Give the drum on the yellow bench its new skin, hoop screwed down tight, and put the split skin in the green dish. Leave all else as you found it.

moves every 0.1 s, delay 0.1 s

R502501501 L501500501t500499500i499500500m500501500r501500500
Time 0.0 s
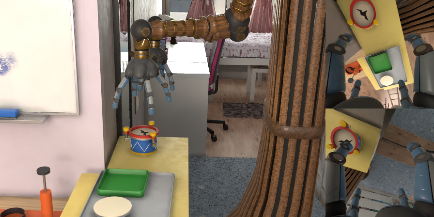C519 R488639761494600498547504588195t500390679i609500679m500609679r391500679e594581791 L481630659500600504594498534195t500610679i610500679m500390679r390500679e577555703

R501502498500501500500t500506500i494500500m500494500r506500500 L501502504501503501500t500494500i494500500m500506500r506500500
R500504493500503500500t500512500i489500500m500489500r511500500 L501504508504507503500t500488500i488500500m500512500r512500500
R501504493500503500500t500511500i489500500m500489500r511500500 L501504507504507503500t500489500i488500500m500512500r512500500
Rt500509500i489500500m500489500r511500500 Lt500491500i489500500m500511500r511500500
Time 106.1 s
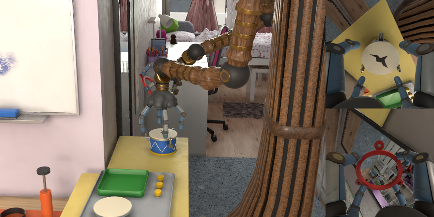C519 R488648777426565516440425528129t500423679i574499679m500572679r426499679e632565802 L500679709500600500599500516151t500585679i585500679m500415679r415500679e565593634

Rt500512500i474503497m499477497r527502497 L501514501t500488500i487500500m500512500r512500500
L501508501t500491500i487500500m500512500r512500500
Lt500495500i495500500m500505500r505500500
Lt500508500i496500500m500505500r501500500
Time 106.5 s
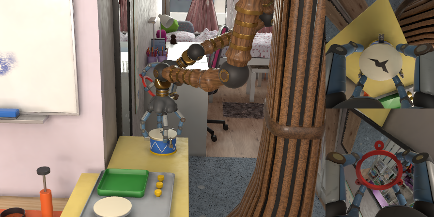C519 R488648777426565516440425528129t500423679i574500679m500572679r426499679e632565802 L500683709500600500599500516128t500574679i572500679m500427679r425500679e565593634

Rt500513499i472502497m500475497r529503496 Lt500504500i494500500m500506500r506500500
Ri472502496m500474496 Lt500494500i483500498m500517498r518500498
Rt500514499 Lt500483499i473500496m500526496r528500496
Rt500513499 Lt500483499i471499495m500525495r529499495
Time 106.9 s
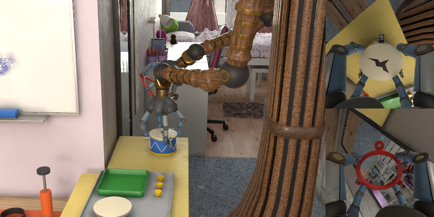C519 R488648777426565516440425528129t500423679i574499679m500572679r426499679e632565802 L500683709500600500599500516123t500575679i570501679m500433678r428501679e565593634

Rm500475497 L501498501
L501494501
L501488501t500486499m500523496
Rt500512499i473502497m500476497r528503496 L501481500
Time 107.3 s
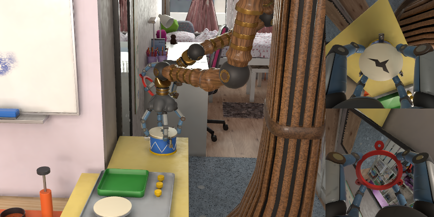C519 R488648777426565516440425528129t500423679i574500679m500572679r426499679e632565802 L500680709500600501599500516122t500575679i569501679m500433678r428501679e566593633

L498473496500499500500i473499495
L495466488
L490470476499497499500
Rt500511499i474502497m500477497r527503496 L485484464499494499500
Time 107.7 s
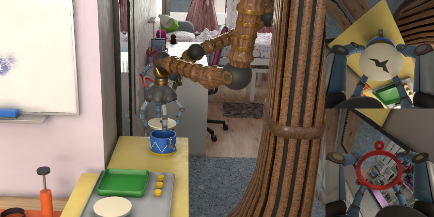C519 R488648777426565516440425528129t500423679i574500679m500572679r426499679e632565802 L498666703500600501598500518122t500575679i569501679m500433678r428501679e568594629

L481495457499492500500
L480501453499492500500
Rt500511500i475502497r526503497 L480503454499492500500
Rm500478497r525503497 L481503454499491500500
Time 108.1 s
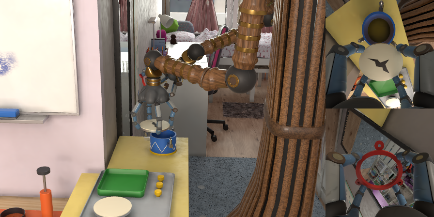C519 R488648777426565516440425528129t500423679i574500679m500572679r426499679e632565802 L489665683500600501595500530122t500575679i569501679m500433678r428501679e571595622

Rt500510500 L481502455499491500500
Rt500511499m500477497r526503496 L481503454499492500500
L480503454500492501500
Rt500512499i473502497m500476497r528504496 L480502455500492501500
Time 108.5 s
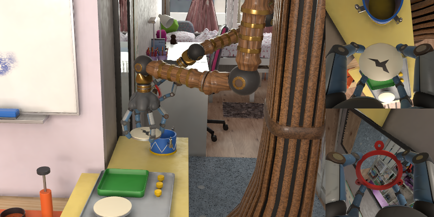C519 R488648777426565516440425528129t500423679i574500679m500572679r426499679e632565802 L480666663500600501591499542122t500575679i569501679m500433678r428501679e572595618

L481502455499492500500
Rt500511500i475502497m500477497r526503497 L481503454499492500500
L480503454499491501500
Ri476502497m500478497r525503497 L480502455499491501500
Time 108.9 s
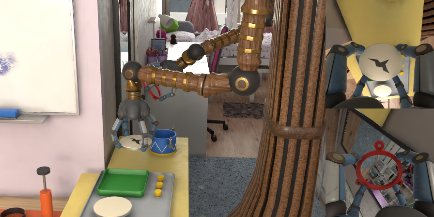C519 R488648777426565516440425528129t500423679i574499679m500572679r426499679e632565802 L470667642500600501585499553122t500575679i569501679m500433678r428501679e571595617

L481504457499492500500
Ri474502497m500476497r526503496 L483509459499493500500
L488513469499494501500
L493515484499495501500r527497496
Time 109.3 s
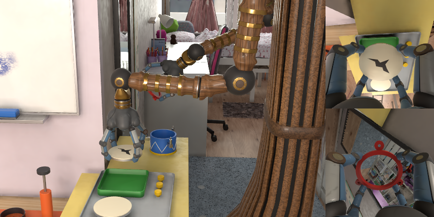C519 R488648777426565516440425528129t500423679i574499679m500572679r426499679e632565802 L463671624500600501579499562122t500575679i569501679m500433678r428501679e567595618

L498512494
L500506499
hold
hold
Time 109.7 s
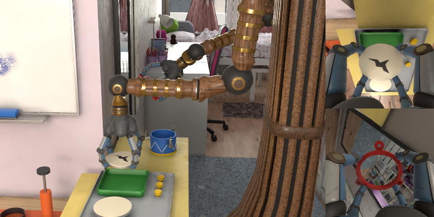C519 R488648777426565516440425528129t500423679i574499679m500572679r426499679e632565802 L462674622500600500577500564122t500575679i569501679m500433678r428500679e566595619

hold
hold
L502508501
L502517502500499500500
L502527502
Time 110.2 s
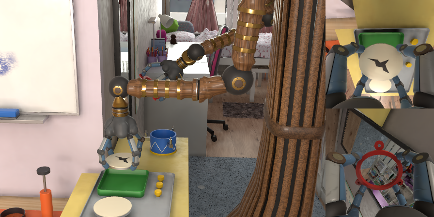C519 R488648777426565516440425528129t500423679i574499679m500572679r426499679e632565802 L462678623500600500577500564122t500575679i569501679m500433678r428500679e566595619

L502533502
L502534501
L501531501
L501524501
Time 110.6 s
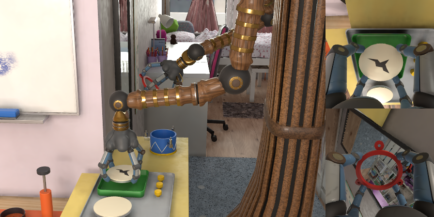C519 R488648777426565516440425528129t500423679i574499679m500572679r426499679e632565802 L462692623500600500577500564122t500575679i569501679m500433678r428500679e563594620

L501516501
L501511501
L501509501t500490499i480498497m500517498r521499498
Lt500497500i493499500m500506500r507500500
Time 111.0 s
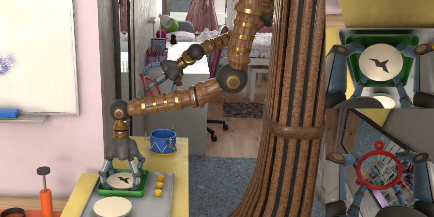C519 R488648777426565516440425528129t500423679i574499679m500572679r426499679e632565802 L462698623500600500577500564122t500575679i569501678m500433678r428501678e561594621

Lt500501500i501500500m500499500r499500500
Lt500501500i501500500m500499500
Lt500502500i501500500m500499500r498500500
Lt500502500i502500500m500498500r498500500
Lt500505500i507500500m500493500r494499500
Lt500507500i512500500m500485500r491499500
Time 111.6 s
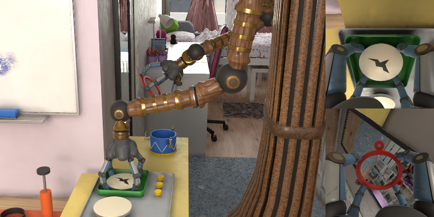C519 R488648777426565516440425528129t500423679i574499679m500572679r426499679e632565802 L462698623500600500577500564128t500578679i572501678m500430679r426501678e561594621

L502500500t500504500i512499500m500484500r490499500
L502493500t500500499i510499500m500487500r492499501
L501484501t500498500i503499500m500495500r497500501
L501475501i498500500m500502500r502500500
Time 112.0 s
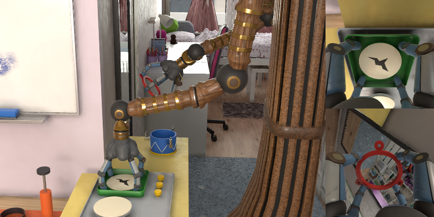C519 R488648777426565516440425528129t500423679i574499679m500572679r426499679e632565802 L462696623500600500577500564148t500582679i585500679m500414679r415500679e563594620

L501468500500501500500t500504500i501500500m500501500r499500500
L501461496500505500500
Rt500512499r527504496 L499457488500510499500m500499500
L498466473500512499500
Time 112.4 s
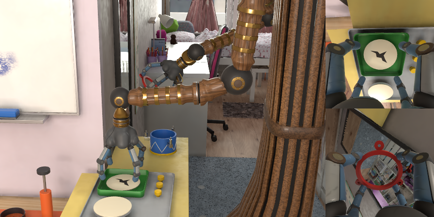C519 R488648777426565516440425528129t500423679i574499679m500572679r426500679e632565802 L462680621499600500580501560150t500585679i585500679m500415679r415500679e566595618

L497478460500513499500
L496490453499513499500
L495497450499513500500
Rt500511499i475503497m500477497r526503496 L495500450499513500500e479496504
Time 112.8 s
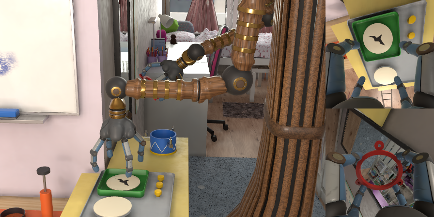C519 R488648777426565516440425528129t500424679i574499679m500572679r426500679e632565802 L460672603500600501590500543151t500586678i586500679m500415679r414500679e564594617

L496500451499513500500
Rt500510500i476503498r525503497 L496500455499513500500
L497500456499511500500
Ri477503498m499479497r524503497 L497499468499508500500
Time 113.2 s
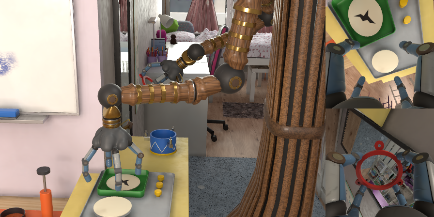C519 R488648777426565516440425528129t500423679i575500679m500572679r426500679e632565802 L457672582500600501597500524151t500586678i586500679m500415679r414500679e555593618

Ri475503497m499478497r525503497 L499499479499505501500
Rt500512499i473503496m499476496r527503496 L500500490
L501500498499501500500
hold
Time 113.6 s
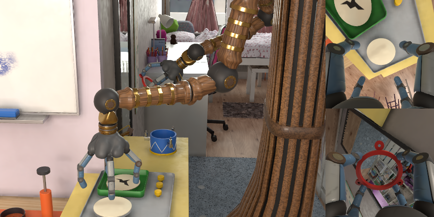C519 R488648777426565516440425528129t500423679i575500679m500572679r426500679e632565802 L457672573500600501599500517151t500586678i586500679m500415679r414500679e553592618

hold
Rt500511500i475503497m500476497r526503497 L501500501
hold
Rt500510500i476503497m500477497r525503497
Ri475503497
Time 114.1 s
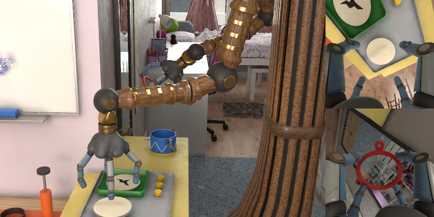C519 R488648777426565516440425528129t500424679i574500679m500572679r426500679e632565802 L456672573500600501599500516151t500586678i586500679m500415679r414500679e553592618

Rt500512499i473503497m500476497r527504496
hold
Rm500475496r528503496 L502499501
hold
Ri474503497m500476497r526503497
hold
Rt500510499i475503497m500477497
hold
L502505502
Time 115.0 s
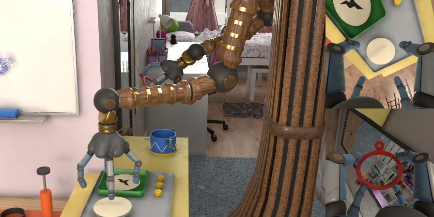C519 R488648777426565516440425528129t500424679i575500679m500572679r426500679e632565802 L457672573500600501599500516151t500586678i586500679m500415679r414500679e553592618

L502514502
Rt500510500i476503497m500478497r524504497 L502526501
L502537501499500500500
L503538502
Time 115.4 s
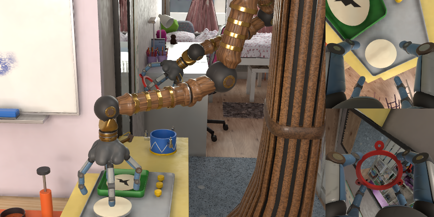C519 R488648777426565516440425528129t500423679i575500679m500572679r426500679e632565802 L457683573501600500599499516151t500586678i586500679m500415679r414500679e551592618

L503531502
Ri475503497m500477497r525503497 L502523501t500493500i494500500m500506500r505500500
L501515501t500487500i488500500m500511500r511500500
L501509501t500488500i487500500m500512500r511500500
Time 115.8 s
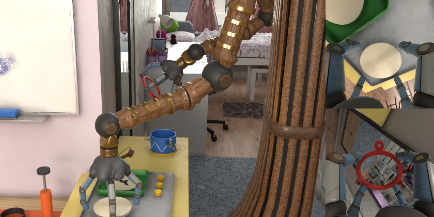C519 R488648777426565516440425528129t500423679i575500679m500572679r426500679e632565802 L457694573501600500599499516140t500579679i581500679m500420679r419500679e548591618

Li489500500m500511500r512500500
Lt500497500i495500500m500505500r505500500
Lt500497500i496500500m500501500r505500500
Lt500501500i490500499m500510499r509500499
Lt500494500i479500498m500521498r520500498
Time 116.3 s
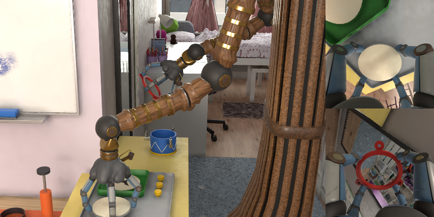C519 R488648777426565516440425528129t500423679i575500679m500572679r426500679e632565802 L457695573500600500599500516126t500573679i572500679m500427679r427500679e548591618

Lt500487499i471500495m500530495r529500495
L502495501t500485499m500526496
L502487501m500524496
L502478502t500486499i474498496m500522497r526498496
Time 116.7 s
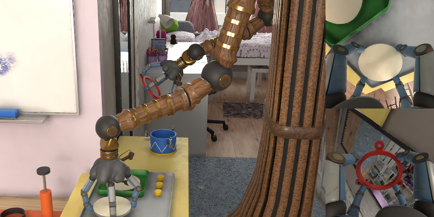C519 R488648777426565516440425528129t500423679i575500679m500572679r426500679e632565802 L457693573500600500599500516122t500573679i570501679m500432678r429501679e549591618

L502471502t500487499i476499496m500521497r525498496
L503464506t500488499i477499497m500520497r524499497
L505459514t500489499i478499497m500519497r523499497
L508462526r522499497
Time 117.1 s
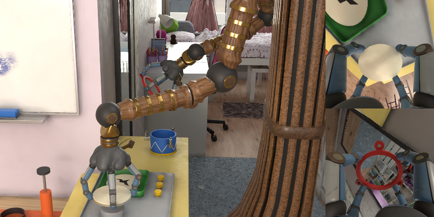C519 R488648777426565516440425528129t500423679i575500679m500572679r426500679e632565802 L458679575500600500599500516122t500573679i570501679m500431678r428501679e556593618

L511473538
L513485546
L514495550
Rt500511500r526504496 L514500551
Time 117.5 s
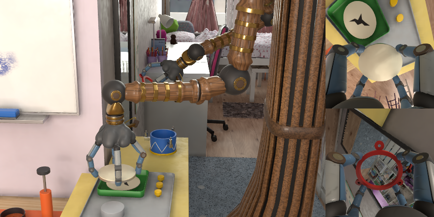C519 R488648777426565516440425528129t500423679i575500679m500572679r426500679e632565802 L462669592499600499599501516122t500573679i570501679m500431678r428501679e567594616

L514501551501500500500
L514500551
L514500551
Rt500512499i473502497m499475497r527504496 L514501552
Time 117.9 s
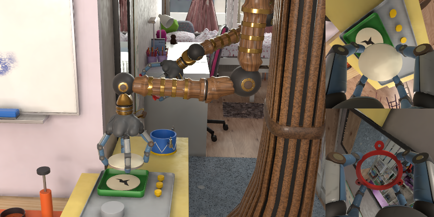C519 R488648777426565516440425528129t500424679i575500679m500572679r426500679e632565802 L468668614499600499599501517122t500573679i570501679m500431678r428501679e574595614

L514501552i479500497m500518498r522500497
L514501551
L514501551
L514501551
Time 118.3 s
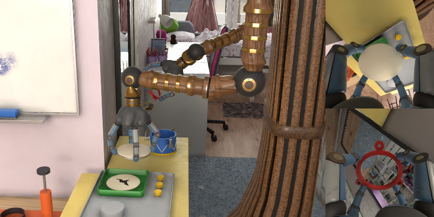C519 R488648777426565516440425528129t500424679i574500679m500572679r426500679e632565802 L474669636499600499599501517122t500573679i570501679m500431678r428502679e576595614

Rt500511500i474503497m499476497r526503497 L515500551
L515500551
L514501550
L514501551
